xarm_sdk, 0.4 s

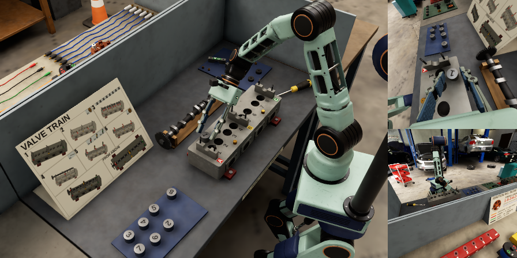R 451 -20 127, 20 67 -71, 96 -30 -1, 46. Base. Camera 168 913 1140, 24 -66 -72, -94 -34 0
arm.set_servo_cartesian([451.4, -19.8, 126.8, -179.5, -44.4, 72.5])
arm.set_gripper_position(284)
base.move(0.0, 0.0, 0.0)

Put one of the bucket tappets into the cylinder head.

arm.set_servo_cartesian([452.3, -16.2, 127.5, -179.2, -33.0, 72.3])
base.move(0.0, -0.1, 0.0)
